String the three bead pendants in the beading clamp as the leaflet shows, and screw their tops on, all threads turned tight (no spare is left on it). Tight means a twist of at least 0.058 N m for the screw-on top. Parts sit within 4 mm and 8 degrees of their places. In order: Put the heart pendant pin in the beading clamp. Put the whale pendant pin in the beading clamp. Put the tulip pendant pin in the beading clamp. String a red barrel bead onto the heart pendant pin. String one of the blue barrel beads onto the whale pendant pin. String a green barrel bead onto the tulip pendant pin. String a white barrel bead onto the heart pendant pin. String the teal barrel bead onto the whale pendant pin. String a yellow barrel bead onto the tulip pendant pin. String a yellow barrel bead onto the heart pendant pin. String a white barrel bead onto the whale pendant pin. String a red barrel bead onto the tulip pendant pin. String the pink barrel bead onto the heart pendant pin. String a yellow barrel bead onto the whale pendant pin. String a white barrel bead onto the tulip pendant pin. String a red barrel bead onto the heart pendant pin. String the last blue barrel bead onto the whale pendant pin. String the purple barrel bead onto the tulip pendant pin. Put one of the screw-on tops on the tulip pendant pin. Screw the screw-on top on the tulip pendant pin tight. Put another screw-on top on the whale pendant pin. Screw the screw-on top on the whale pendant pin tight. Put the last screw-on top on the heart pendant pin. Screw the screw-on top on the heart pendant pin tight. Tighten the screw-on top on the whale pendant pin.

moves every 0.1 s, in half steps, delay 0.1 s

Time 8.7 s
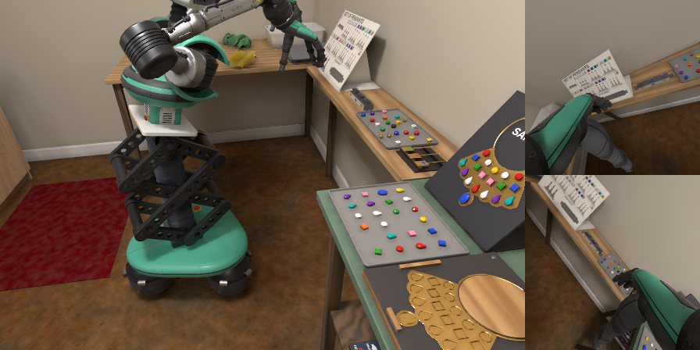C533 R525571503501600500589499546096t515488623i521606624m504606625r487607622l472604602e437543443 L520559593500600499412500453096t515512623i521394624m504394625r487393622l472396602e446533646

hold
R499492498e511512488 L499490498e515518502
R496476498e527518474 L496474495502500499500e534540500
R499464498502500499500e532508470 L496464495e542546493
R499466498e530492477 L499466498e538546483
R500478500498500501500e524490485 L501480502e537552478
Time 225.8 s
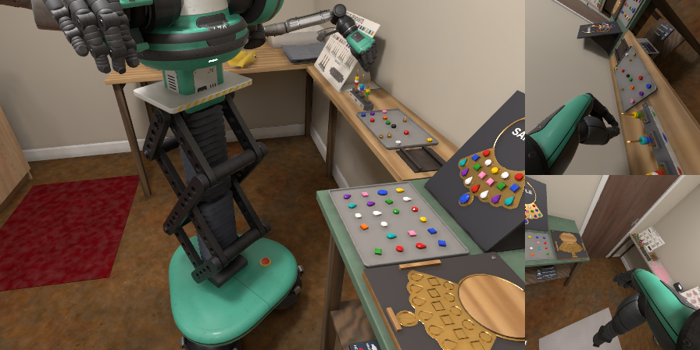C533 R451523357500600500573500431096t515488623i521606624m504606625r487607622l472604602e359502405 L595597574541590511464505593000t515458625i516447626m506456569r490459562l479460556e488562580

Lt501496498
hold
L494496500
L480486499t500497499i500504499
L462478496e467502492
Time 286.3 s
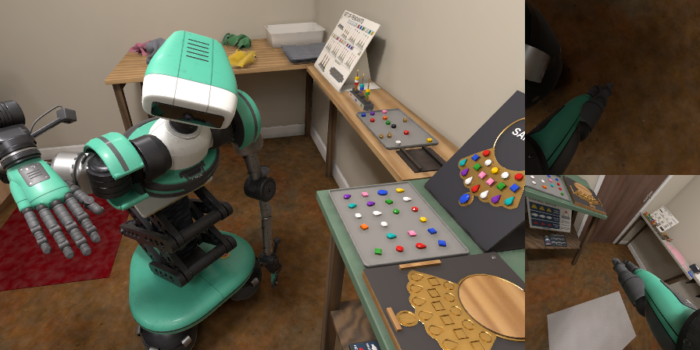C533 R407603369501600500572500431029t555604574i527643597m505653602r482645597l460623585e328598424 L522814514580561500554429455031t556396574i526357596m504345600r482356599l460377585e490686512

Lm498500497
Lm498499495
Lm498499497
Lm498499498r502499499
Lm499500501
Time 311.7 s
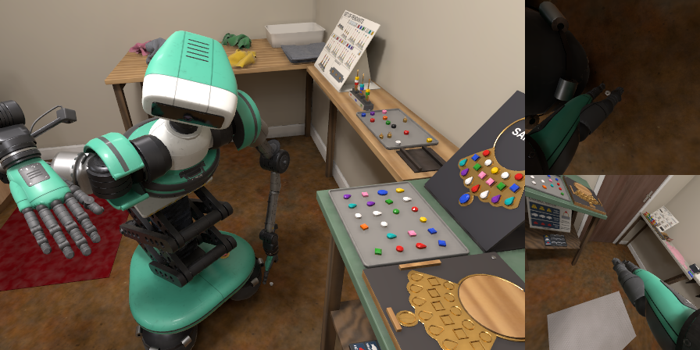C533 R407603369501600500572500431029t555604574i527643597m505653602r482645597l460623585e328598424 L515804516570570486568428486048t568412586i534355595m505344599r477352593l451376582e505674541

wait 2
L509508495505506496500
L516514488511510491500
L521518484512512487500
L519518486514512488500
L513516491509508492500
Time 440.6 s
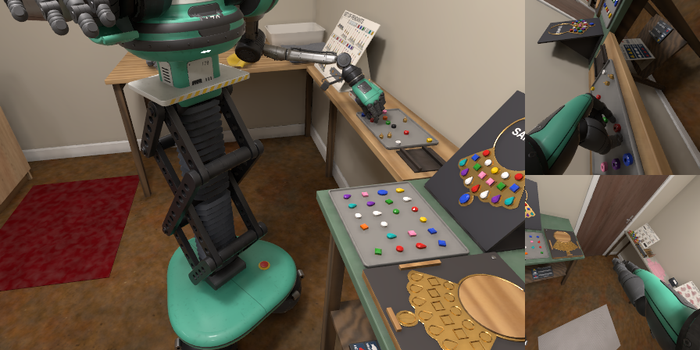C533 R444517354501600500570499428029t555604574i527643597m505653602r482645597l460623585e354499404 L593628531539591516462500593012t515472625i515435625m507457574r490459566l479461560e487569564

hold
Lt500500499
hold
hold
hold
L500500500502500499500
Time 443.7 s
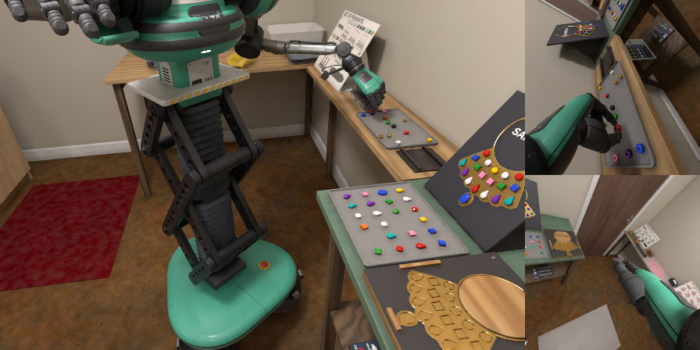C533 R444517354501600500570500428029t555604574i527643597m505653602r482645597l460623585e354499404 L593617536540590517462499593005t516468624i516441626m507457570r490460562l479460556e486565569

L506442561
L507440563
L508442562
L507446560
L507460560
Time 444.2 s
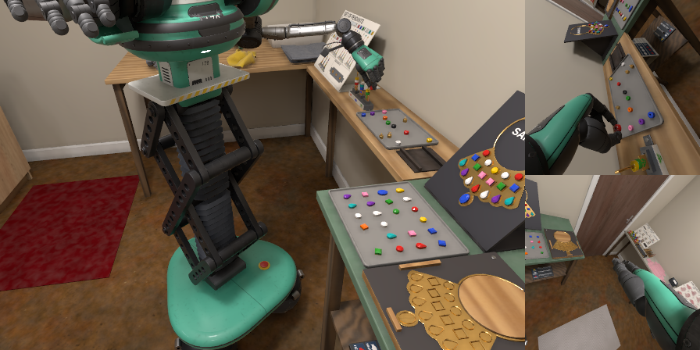C533 R444517354501600500570500428029t555604574i527643597m505653602r482645597l460623585e354499404 L595601552540590516463500593005t516468624i516441626m507457570r490460562l479460556e487558575

L507474560
L506492550
L503506537
L501508520
L499502508
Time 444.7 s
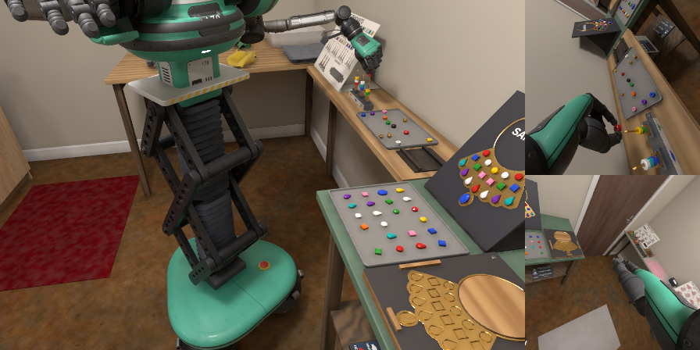C533 R444517354501600500570499428029t555604574i527643597m505653602r482645597l460623585e354499404 L596598565540590516463500593005t516468624i516441626m507457570r490460562l479460556e488557576

L500500503
hold
hold
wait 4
L503508500
L504516499
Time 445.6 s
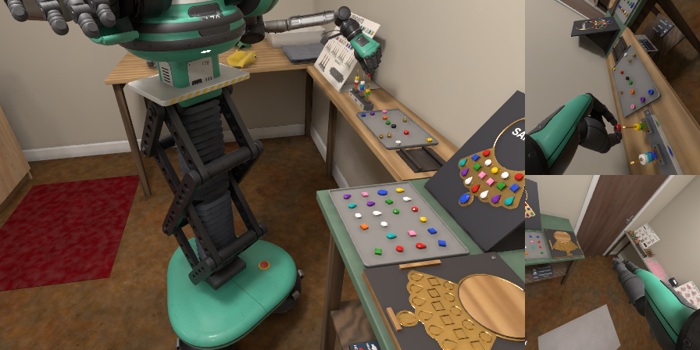C533 R444517354501600500570499428029t555604574i527643597m505653602r482645597l460623585e354499404 L596598566540590516463500593005t516468624i516441626m507457570r490460562l479460556e488557576

L503516497
L502512499
L500506500498500501500
hold
hold
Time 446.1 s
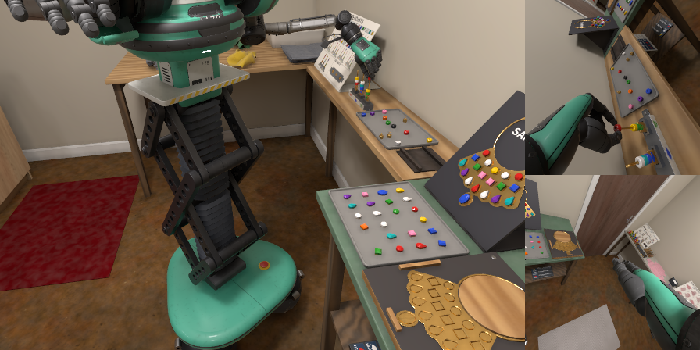C533 R444517354501600500570499428029t555604574i527643597m505653602r482645597l460623585e354499404 L597601566539591516463500593005t516468624i516441626m507457570r490460562l479460556e489558575

hold
hold
L500512500
L500526500
L500534500
L500534500
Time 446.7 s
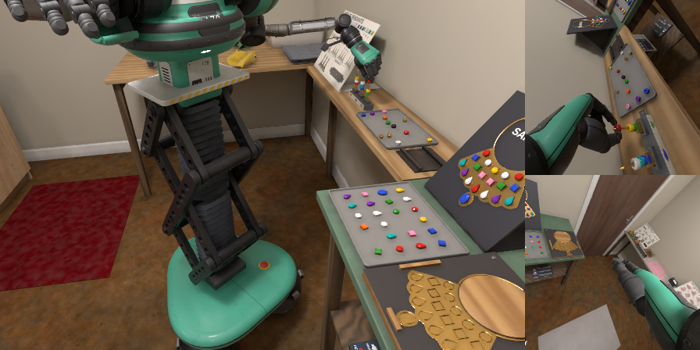C533 R444517354501600500570499428029t555604574i527643597m505653602r482645597l460623585e354499404 L597606566539591516463500593005t516468624i516441626m507457570r490460562l479460556e489559574

L498528501
L498518501t500497500i500503499
Lt500499500i500501500
Lt500501500i500499500
Li500498500
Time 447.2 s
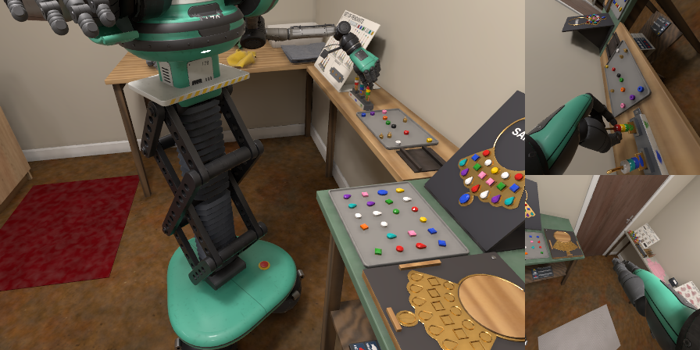C533 R444517354501600500570499428029t555604574i527643597m505653602r482645597l460623585e354499404 L597610566539591516463500593006t515469625i516440626m507457570r490460562l479460556e489560573

Lt500502500i500498500
Lt500503500i500497500
Lt500504500i499496500
Lt500502500i499495500m500500502r500500502l500500501
Ll500500502
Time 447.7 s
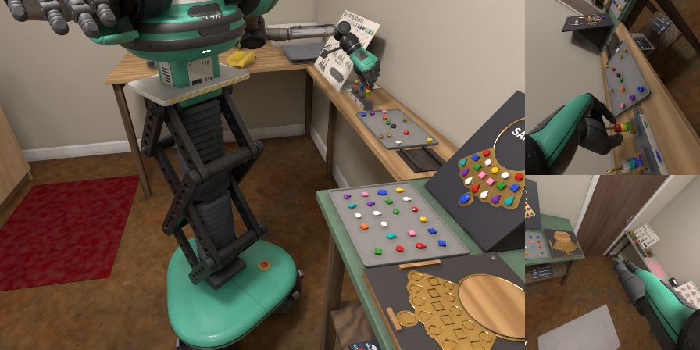C533 R444517354501600500570499428029t555604574i527643597m505653602r482645597l460623585e354499404 L597610566539591516463500593012t515473625i515436626m507457570r490460562l479460556e489560573

Lt500499500
L500496500i500500499m499500502r500500502
L500478500l500500501
L502458499m500500502r500500502
L505446496500496500500
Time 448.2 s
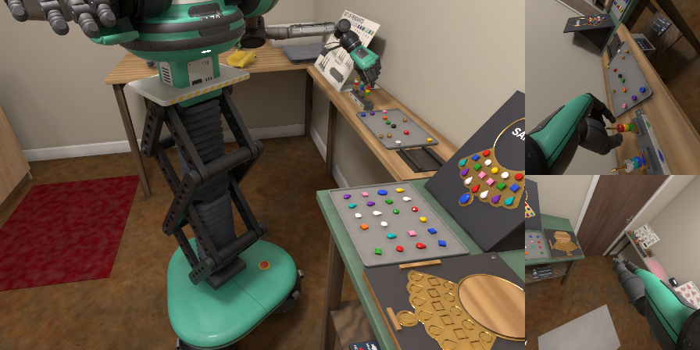C533 R444517354501600500570499428029t555604574i527643597m505653602r482645597l460623585e354499404 L597606566539591516463500593011t515472625i515435625m506457573r490460565l478460559e489559574

L505448490501492502500m500500501l500501501
L511466482500480500500
L517488474500468500500
L520506472500464500500l501500500
L519516470502464499500
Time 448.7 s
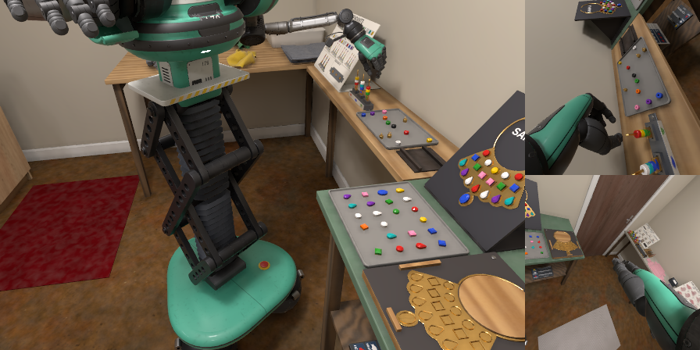C533 R444517354501600500570499428029t555604574i527643597m505653602r482645597l460623585e354499404 L600599561534591524444499583012t515472625i515435625m506457574r490460566l478461560e489558575

L516524473500462500500
L514530477500462500500
L516532478500462500500
L514532477502462499500
L514530477502462499500
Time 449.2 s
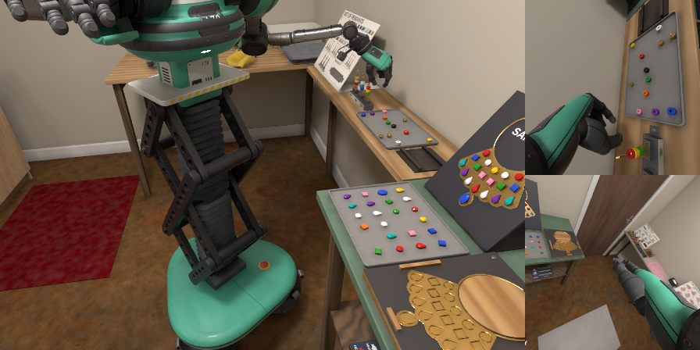C533 R444517354501600500570499428029t555604574i527643597m505653602r482645597l460623585e354499404 L604607555523591535418499557012t515472625i515435625m506457574r490460566l479461559e492567567

L516532478500462500500
L517534477500462500500
L517538477502462499500
L516538478502464499500
L513538481501466502500
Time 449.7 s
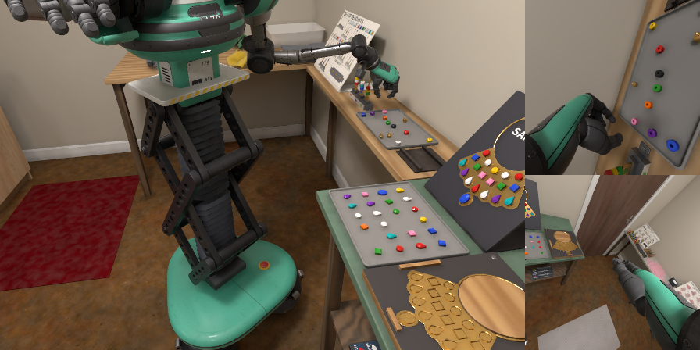C533 R444517354501600500570499428029t555604574i527643597m505653602r482645597l460623585e354499404 L608617550510591541403500525012t515472625i515435625m506457574r490460566l479461559e497578552

L508532488501476502500
L503526495502488499500
L500514500
L500506500500500500500
hold
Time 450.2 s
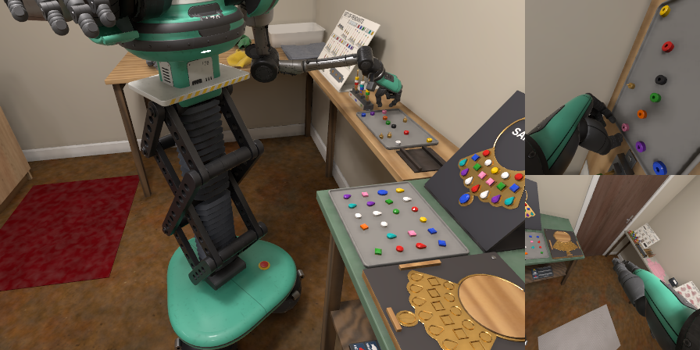C533 R444517354501600500570499428029t555604574i527643597m505653602r482645597l460623585e354499404 L609623548505591542401499513012t515472625i515435625m506457574r490460566l479461559e500581546

hold
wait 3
L500502500
L500506500
L500510500
L500510500
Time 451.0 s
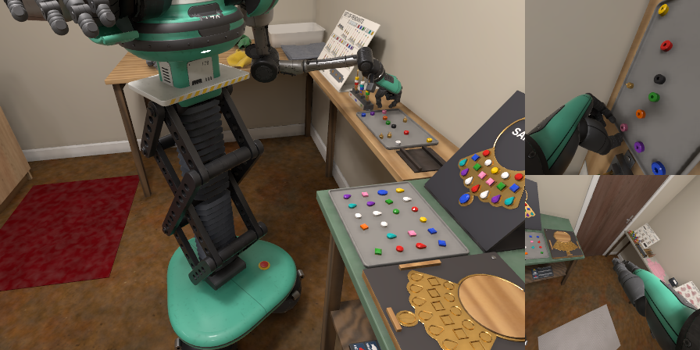C533 R444517354501600500570499428029t555604574i527643597m505653602r482645597l460623585e354499404 L609624548505591542401499514012t515472625i515435625m506457574r490460566l479461559e499581546

L500510500
L500510500
L498510501
L500510500
L500510500
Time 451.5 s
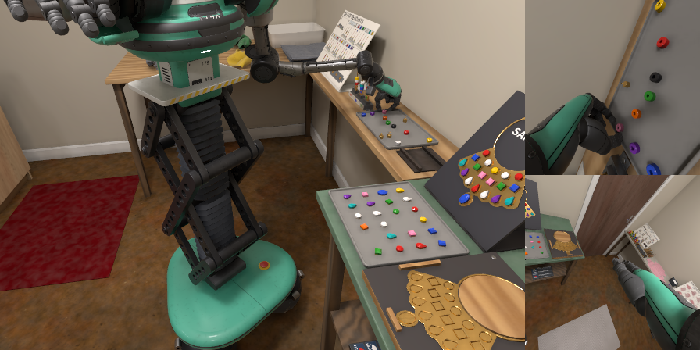C533 R444517354501600500570499428029t555604574i527643597m505653602r482645597l460623585e354499404 L609627548505591542401499513012t515472625i515435625m506457574r490460566l479461559e499582545

L500508500
L500508500
L500508500
L500500500
hold
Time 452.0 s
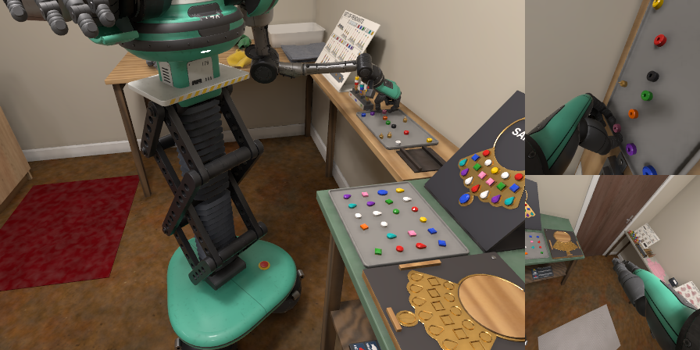C533 R444517354501600500570499428029t555604574i527643597m505653602r482645597l460623585e354499404 L609628548505591542401499513011t515472624i515435625m506457574r490460566l479461559e499582545

hold
hold
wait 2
Li500499501
L501500502497500500500t500497500i500501501
Lt500495500i500504500
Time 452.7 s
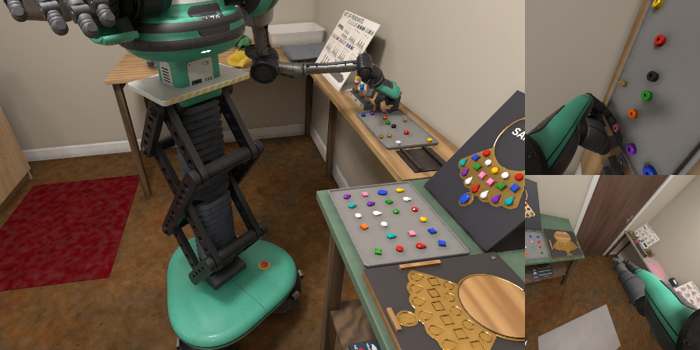C533 R444517354501600500570499428029t555604574i527643597m505653602r482645597l460623585e354499404 L609628548505591541401499514011t515471625i515435626m506457574r490460566l479461559e499582545

L498502501t500495500i500506500
L498502501t500495500i501506500
Lt500495500i501506500
Lt500498499i501504499
Lt500497499i500505498m500500498r500500498l500500499
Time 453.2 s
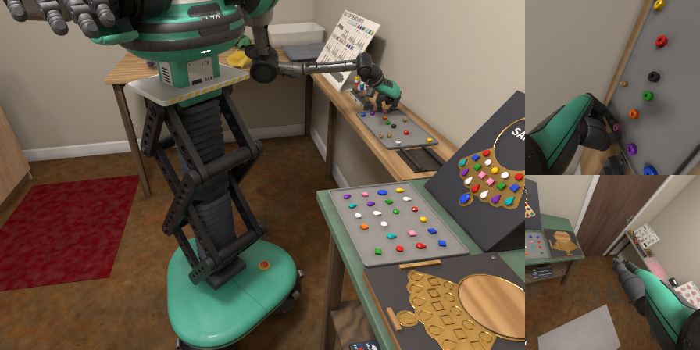C533 R444517354501600500570499428029t555604574i527643597m505653602r482645597l460623585e354499404 L609628548505591541401500514004t515466625i516439627m506457574r490460566l479461559e499582545

Lm500500497r500500497l500500498
Lt501494499i501506499
Lm500500497r499500498l500500498
L500500500
L500490500
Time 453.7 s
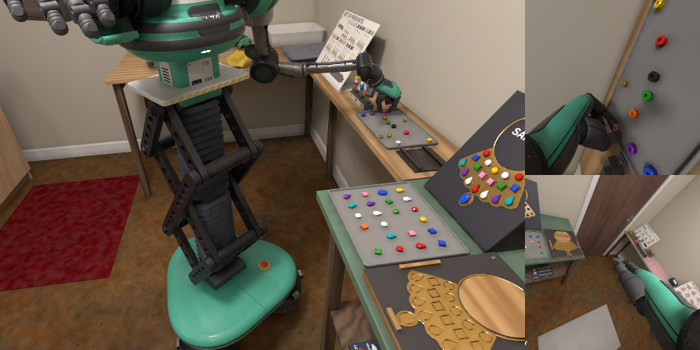C533 R444517354501600500570499428029t555604574i527643597m505653602r482645597l460623585e354499404 L609628548505591541401500514004t515466625i516439626m506456570r490460563l479461557e499582545

L500478500
L501470502
L500472500t500495498m500500499r500499499l500499499
L500484500
L500494500
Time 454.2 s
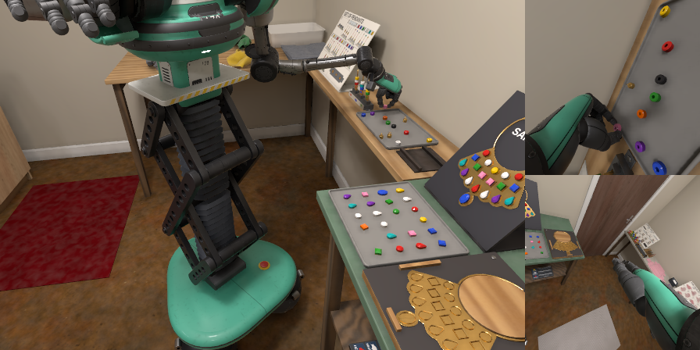C533 R444517354501600500570499428029t555604574i527643597m505653602r482645597l460623585e354499404 L609622548505591541401499514004t515467625i516440626m506456570r490459562l478460556e499581546

hold
hold
L495484507500512500500
L489470512502524499500
L486460517502532499500
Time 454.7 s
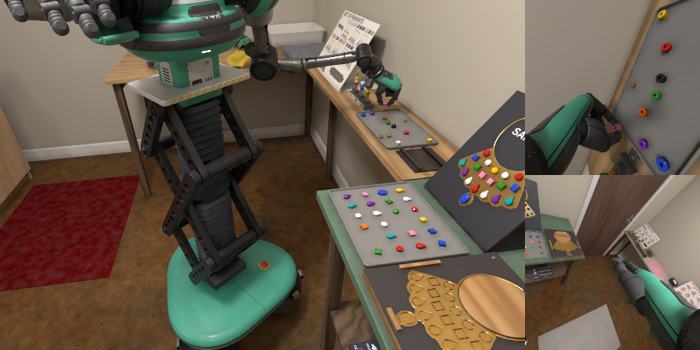C533 R444517354501600500570500428029t555604574i527643597m505653602r482645597l460623585e354499404 L608619550509591541402500522004t515467624i516440626m506456569r490459562l478460556e497579551

L485458519500534500500
L485456519500536500500
L485456519500538500500
L487454519498538501500
L486456520498536501500
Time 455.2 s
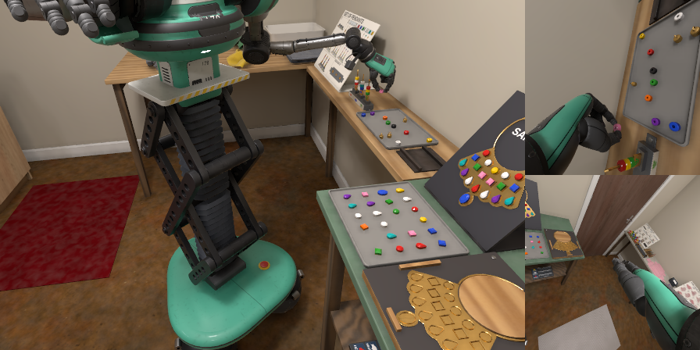C533 R444517354501600500570500428029t555604574i527643597m505653602r482645597l460623585e354499404 L605607554523591536416500554004t515467624i516440626m506456569r490459562l478460556e492568566

L486458520500536500500
L486460523500536500500
L485466532500532500500
L486474542500526500500e489476518
L486484554500522500500e490502498
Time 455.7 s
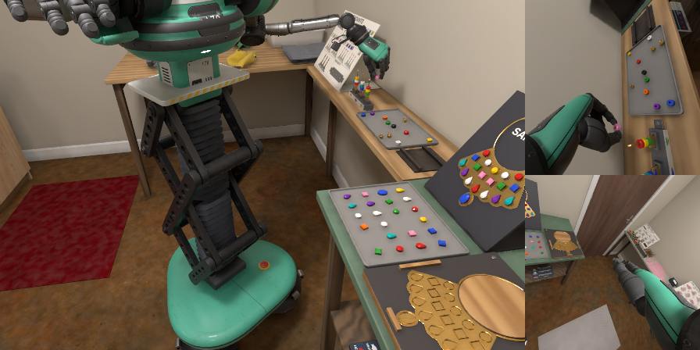C533 R444517354501600500570500428029t555604574i527643597m505653602r482645597l460623585e354499404 L601597561533590528436499577004t515467624i516440626m506456569r490459562l478460556e489557576

L484494564498520501500e493510492
L482500568498518501500
L484500570500516500500
L484500570500516500500t501495499
L484500570501518502500
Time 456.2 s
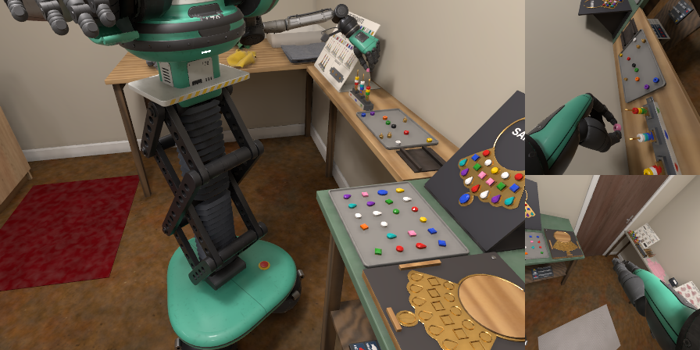C533 R444517354501600500570499428029t555604574i527643597m505653602r482645597l460623585e354499404 L596596579537590521451500587004t515467624i516440626m506456569r490459562l478460556e488557576

L482500568501518502500
L486502566500516500500
L488506553500510500500
L492508536501506502500
L496506520
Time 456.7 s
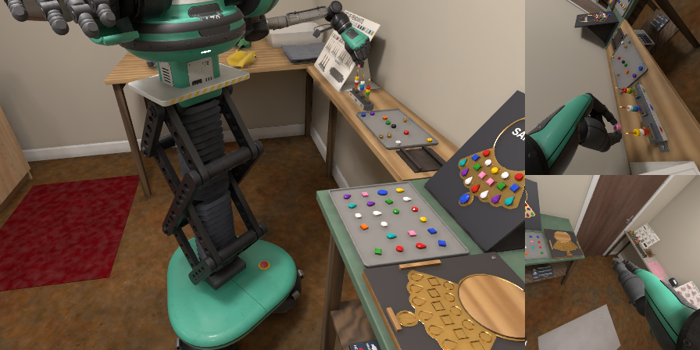C533 R444517354501600500570499428029t555604574i527643597m505653602r482645597l460623585e354499404 L593597594540590516462500592004t516467625i516440626m506456569r490459562l478460556e491554578

hold
L500500503
hold
L500500500
hold
hold
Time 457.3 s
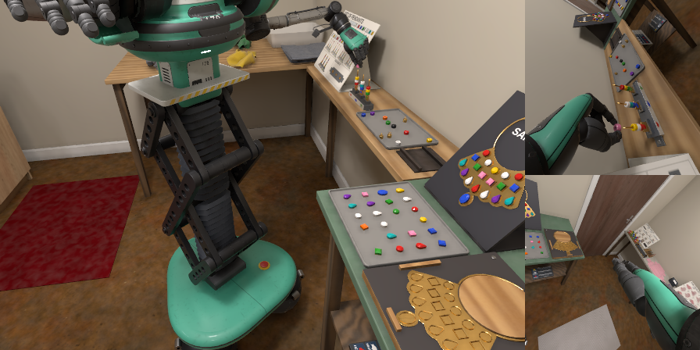C533 R444517354501600500570499428029t555604574i527643597m505653602r482645597l460623585e354499404 L593598595539590516462500593004t516467625i516440626m506456569r490459562l478460556e492554578

L500500500
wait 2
L503508500500502500500
L504516502
L503516500
L501512502
hold
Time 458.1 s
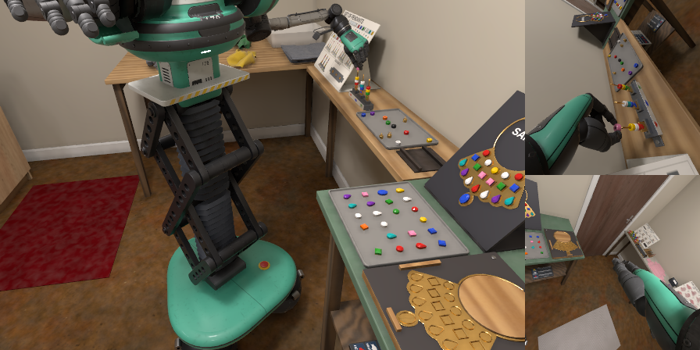C533 R444517354501600500570500428029t555604574i527643597m505653602r482645597l460623585e354499404 L593601595539590516463500593004t516467625i516440626m506456569r490459562l478460556e493555577

L500502500500500497500
hold
L499500498500500500500
hold
hold
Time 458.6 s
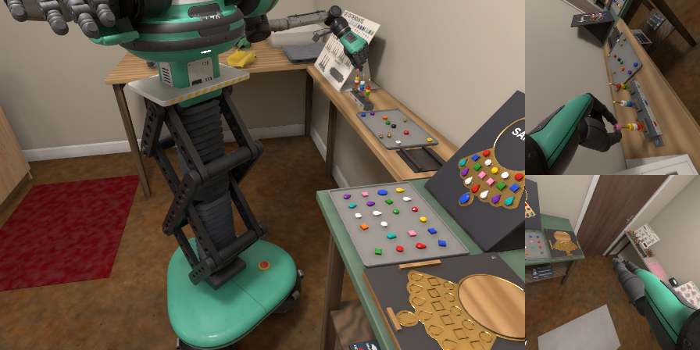C533 R444517354501600500570499428029t555604574i527643597m505653602r482645597l460623585e354499404 L593602595540590516463500593004t516467625i516440626m506456569r490459562l478460556e493556577

hold
L501514502
L500528503
L498528501
L500520500t500497499i500504498
L500512500t500499500i500501500
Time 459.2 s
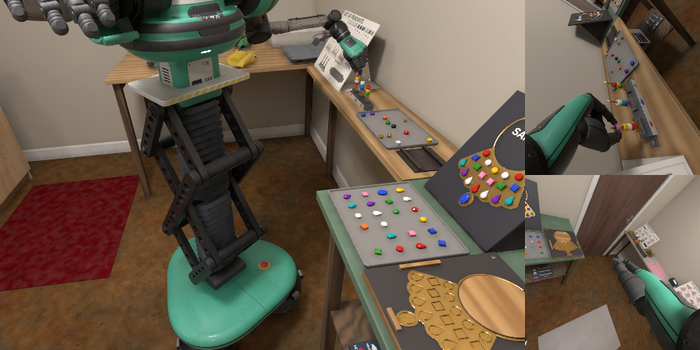C533 R444517354501600500570499428029t555604574i527643597m505653602r482645597l460623585e354499404 L593606596540590516463500593004t516467625i516440626m506456569r490459562l478460556e494557576

Lt500501500i500499500
Lt500501500i500498500
Lt500502500i500498500
Lt500502500i500497500
Lt500505500i499494500m500500501r500500501l500500501
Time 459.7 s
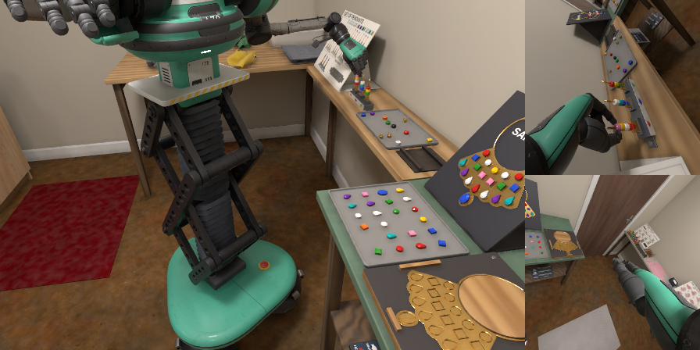C533 R444517354501600500570499428029t555604574i527643597m505653602r482645597l460623585e354499404 L593608596540590516463500593007t515469625i516438626m506456569r490459562l478460556e494557576

Lt500503500i499495500m500500502r500500502l500500502
L500498500i499498500
Li500500499m500500502r500500502
L500496500m500500502r500500502l501500501
L500480500m500500502
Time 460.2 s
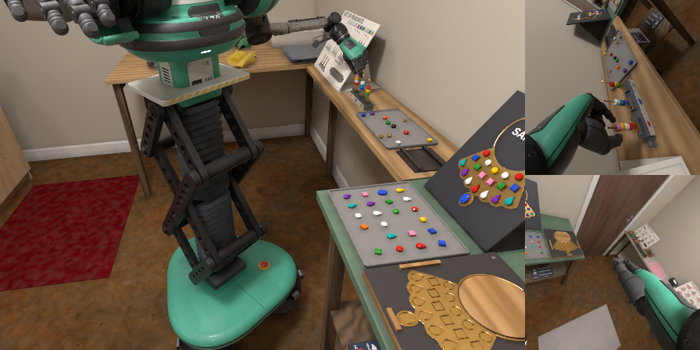C533 R444517354501600500570499428029t555604574i527643597m505653602r482645597l460623585e354499404 L593607596540590516463500593012t515472625i515434626m506456572r490459564l478460558e494557576

L502460499m500500502
L505448488498498501500r500501501l500501501
L511448470497496503500
L521468439495492504500e494494502
L530488413495488504500e499502498
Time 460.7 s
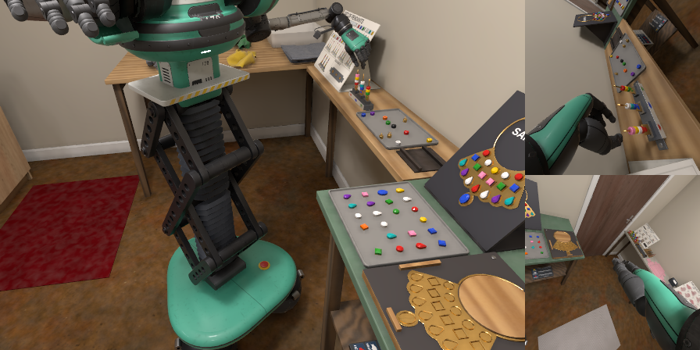C533 R444517354501600500570499428029t555604574i527643597m505653602r482645597l460623585e354499404 L595597591539591516461501592013t515472625i515434625m506456574r490460566l478461559e492555578

L532498400495486507500
L533500397494484505500i500501500
L534500399494484505500
L532502400492486507500t500496500i500502500
L532506400491482508500t500494500i500504500
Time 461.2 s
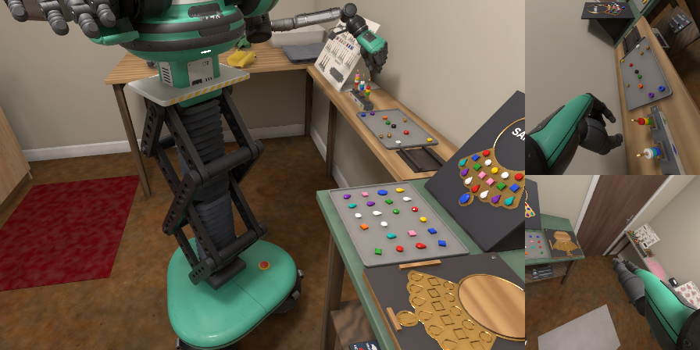C533 R444517354501600500570500428029t555604574i527643597m505653602r482645597l460623585e354499404 L604596564531594516448502585012t515472625i515435625m506456574r490460566l478461559e497557576

L534512402491478508500t500494500i500504500
L532518403489478509500t500494499i500504500
L532520403489476509500t500495499i501505500
L532520403489476509500t500495500
L534520402489476509500i501505500
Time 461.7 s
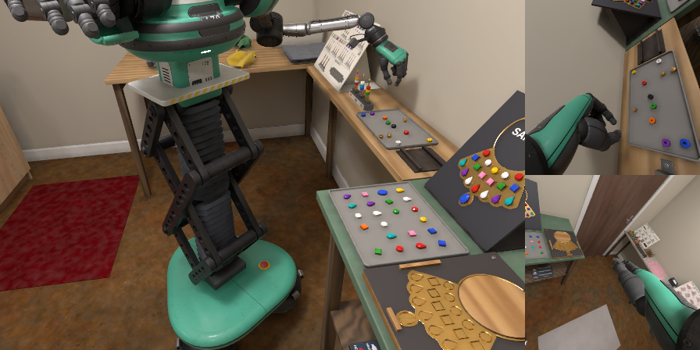C533 R444517354501600500570499428029t555604574i527643597m505653602r482645597l460623585e354499404 L612601538519597513431503573000t515464624i516441625m506456574r490460566l478461559e509561572

L532520403489476509500t500497500i500505500
L532520403489476509500t500495500
L532520403489476509500i500505500
L534520405489476509500t500498499i501503499
L532522406489476509500t500496498i501505498m500500498r500499498l501500499
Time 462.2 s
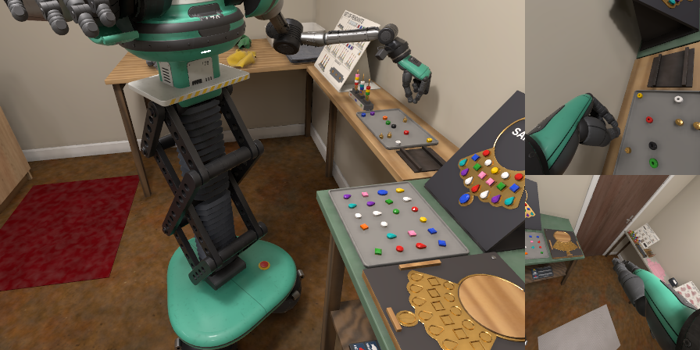C533 R444517354501600500570499428029t555604574i527643597m505653602r482645597l460623585e354499404 L621607511507600507416502555000t515459625i516446626m506456574r490460566l478461559e525566560

L531524407491478508500i501505498m500500497r500500497l501500498
L525532422492482507500t500495499m500500497r500500497l501500497
L518540442494486505500m500500497r500500498
L509540468495490504500r500499498l500499499
L501532489l500499499
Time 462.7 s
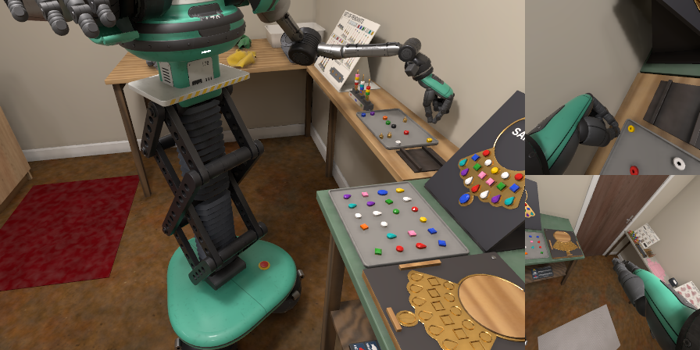C533 R444517354501600500570500428029t555604574i527643597m505653602r482645597l460623585e354499404 L628615491499600501408499540000t515458624i517447625m506456570r490460563l479461556e534570544

L499520498
hold
L500502500
Lt500496499
hold
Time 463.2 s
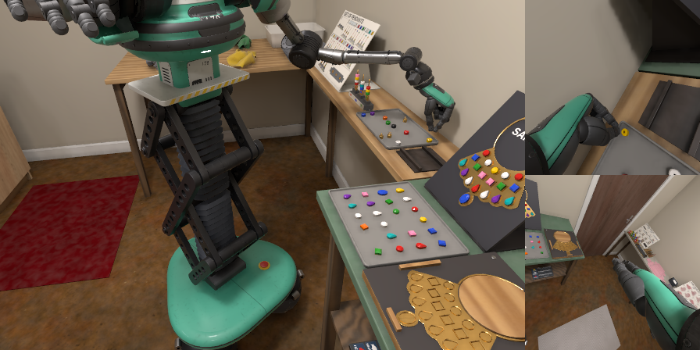C533 R444517354501600500570500428029t555604574i527643597m505653602r482645597l460623585e354499404 L628619490499600500408499539000t515458625i517447625m506456569r490459562l479460556e534571544

Lt500497499
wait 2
L500502500
L500506500
L500510500i500503499
L500512500
L500510500499502498500i501503499
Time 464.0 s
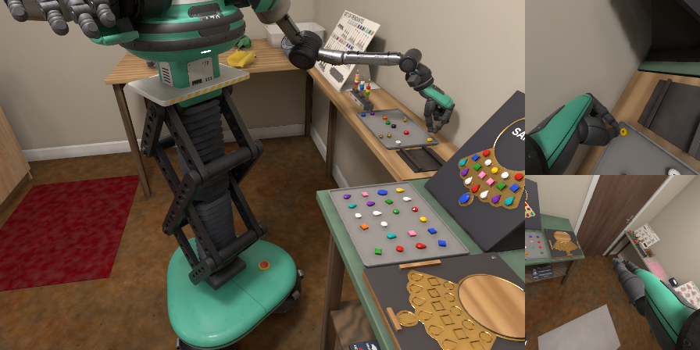C533 R444517354501600500570500428029t555604574i527643597m505653602r482645597l460623585e354499404 L628621490499600500408499539000t515459624i516447625m506456569r490459562l479460556e533571543

L500510500
L498512501
L500510500
L500508500
L500508500
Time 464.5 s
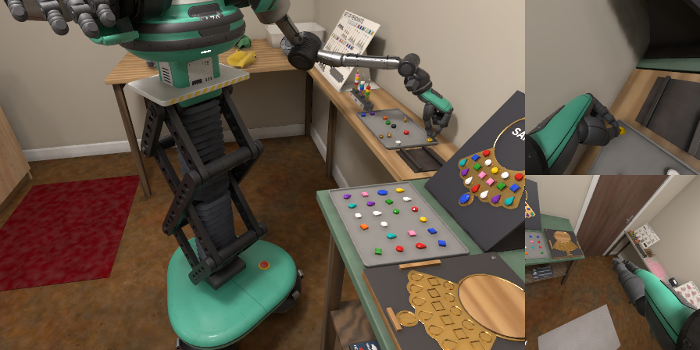C533 R444517354501600500570499428029t555604574i527643597m505653602r482645597l460623585e354499404 L628624490499600500408500539000t515459624i517447626m506456569r490459562l479460556e533572543

L500508500
L500506500
L500504500
L500506500
L500500500
